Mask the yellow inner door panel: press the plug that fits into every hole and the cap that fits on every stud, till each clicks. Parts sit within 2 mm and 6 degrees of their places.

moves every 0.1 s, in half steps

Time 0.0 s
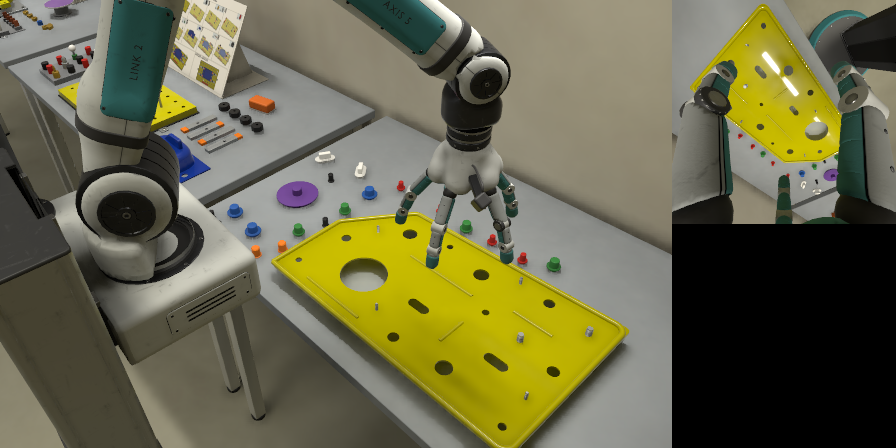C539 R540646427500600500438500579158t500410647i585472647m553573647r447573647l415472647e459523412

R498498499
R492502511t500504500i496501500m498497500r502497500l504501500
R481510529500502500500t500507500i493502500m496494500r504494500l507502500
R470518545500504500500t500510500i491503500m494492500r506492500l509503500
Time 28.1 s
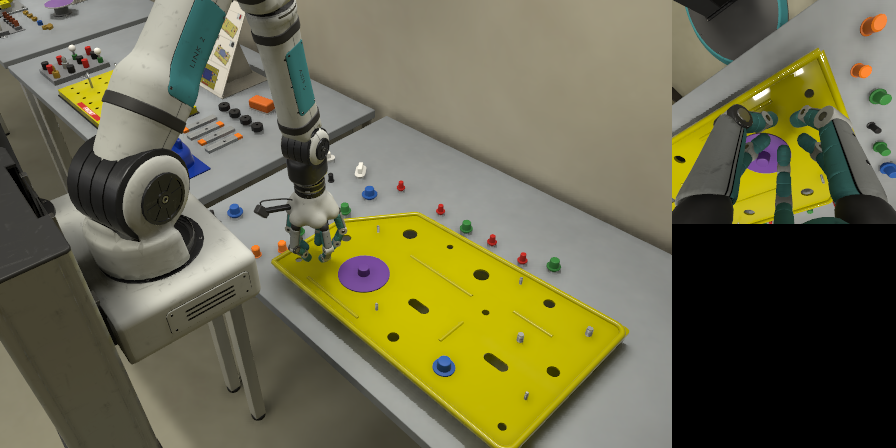C539 R477704484500600500566500575035t500474647i524492646m515521646r485521646l475492646e464544458

R427500583502482501500
R427498583502484501500
R427498583502484501500
R428500581502484501500
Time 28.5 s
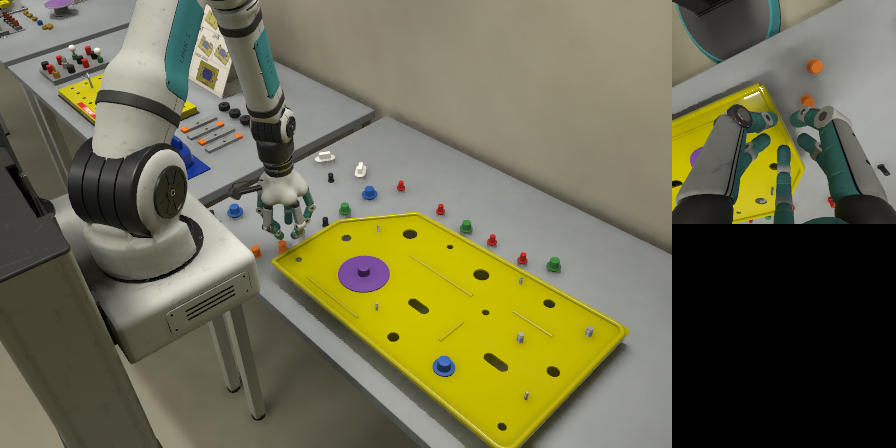C539 R461705502501600500556500583035t500474647i524492646m515521646r485521646l475492646e451546467

R428500581502484501500
R427498583502484501500
R427498583502486501500
R428500581502486501500
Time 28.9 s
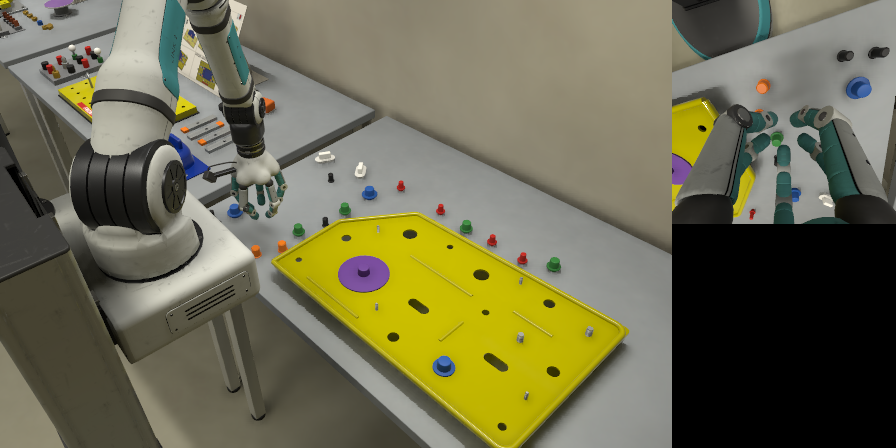C539 R445705521501600500547500589035t500474647i524492646m515521646r485521646l475492646e440550474

R428504581502486501500
R428508581502488501500
R433512574500490500500
R438514566500492500500
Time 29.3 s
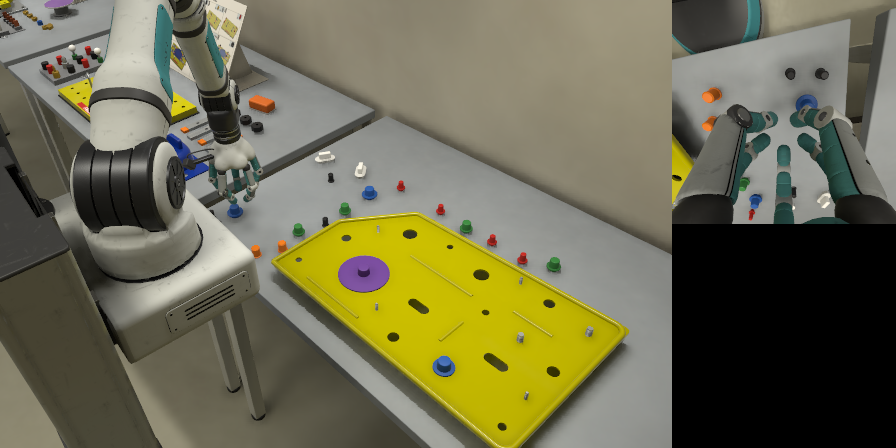C539 R430707538501600499539500592035t500474647i524492646m515521646r485521646l475492646e430558481

R456512550502494501500
R473506530502496501500
R487502510502498501500
hold
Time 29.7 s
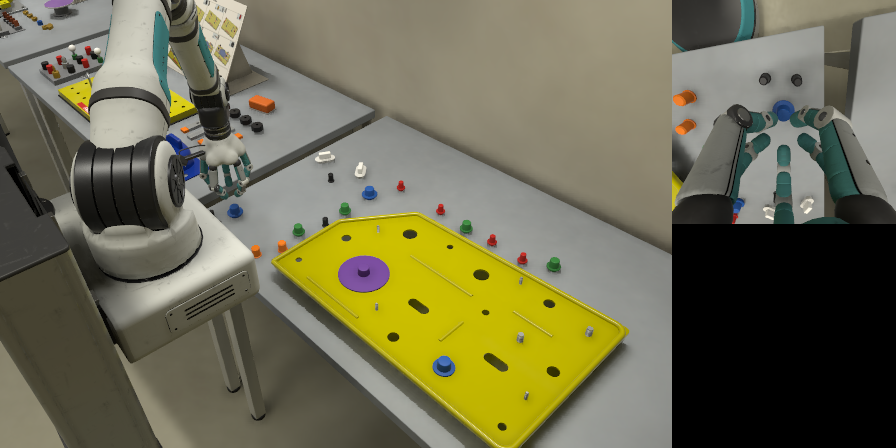C539 R424709544500600500536500593035t500474647i524492646m515521646r485521646l475492646e427564484

R500498497
hold
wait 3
R501498496
hold
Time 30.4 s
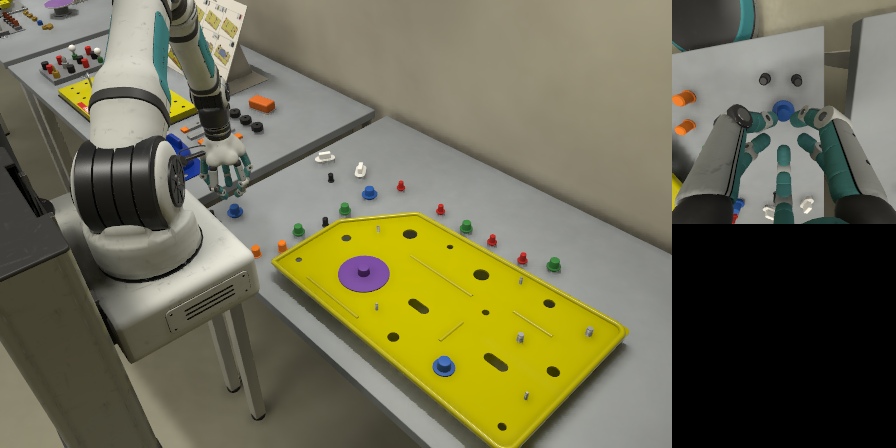C539 R425709544500600500536500593035t500474647i524492646m515521646r485521646l475492646e427564484

hold
hold
R500514497
R501534496
R501552496
